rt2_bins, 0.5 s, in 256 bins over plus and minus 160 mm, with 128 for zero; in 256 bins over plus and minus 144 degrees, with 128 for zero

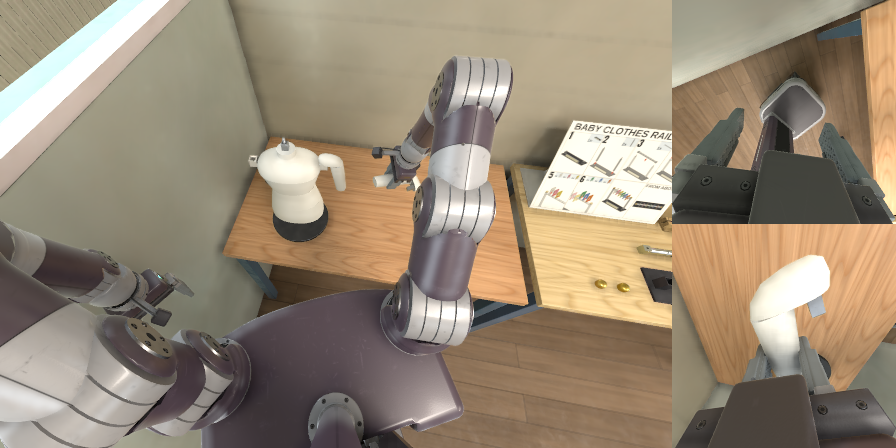R 490 -333 232, 24 11 -96, -96 16 -22, 35. L 234 310 295, 0 0 -100, 56 -83 0, 94. Base. Camera 6 -18 908, 48 -13 -87, -27 -96 0

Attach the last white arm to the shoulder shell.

0 183 178 192 118 114 134 184 128 128 128 128 128 128 0 128 128 128
